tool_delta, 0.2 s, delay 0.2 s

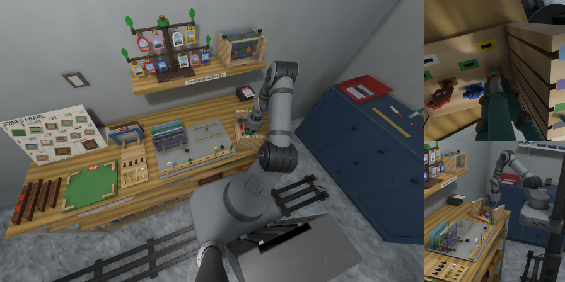R 251 813 546, -2 100 -4, 54 -3 -84, 19. Camera 864, 0 84 54, 100 0 0

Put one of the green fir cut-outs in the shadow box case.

R501497462500500500500
